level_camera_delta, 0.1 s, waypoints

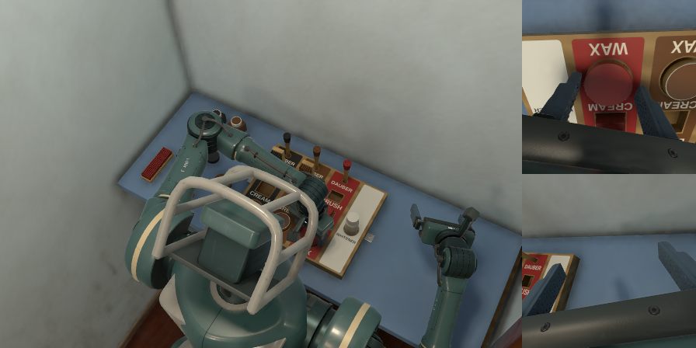R 349 1241 647, 5 54 84, 97 19 -18, 110. L 38 1314 643, 0 100 0, -69 0 72, 64. Base. Camera 1369, -6 84 53, 100 7 0

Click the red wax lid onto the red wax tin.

R500500500 L501498500501500500500 B500500500
